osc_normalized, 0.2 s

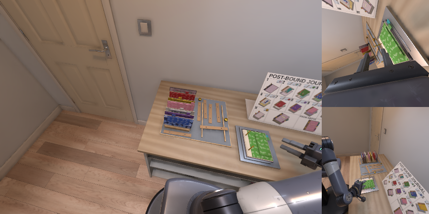R 420 -347 116, 61 69 -40, -23 -33 -92, 36. Base. Camera 15 169 732, 62 14 -77, 22 -97 0

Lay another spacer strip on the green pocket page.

[0.047, 0.149, 0.086, -0.091, 0.181, -0.113, 0.34, 0.000, 0.000, 0.000]
